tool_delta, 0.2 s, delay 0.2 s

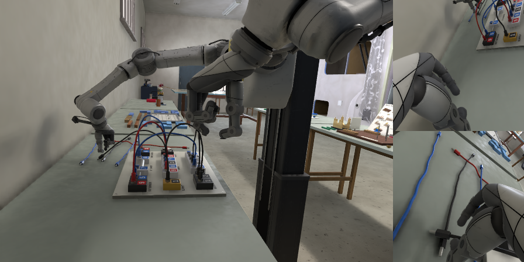R -415 352 1165, 4 100 0, 9 0 100, 12, tips 16 30 122, 18 71 124, 6 47 80, -11 43 71. L 36 97 448, 0 100 0, 80 0 -59, 12, tips 16 -31 122, 18 -71 123, 6 -47 80, -11 -44 71. Base. Camera 400, 1 20 98, 100 -5 0

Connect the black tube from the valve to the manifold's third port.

R499498505500495500501t500499500i500500500m500500500r500500500 L500500500500500500501t501500500i500500500m500500500r500500500 B500500500
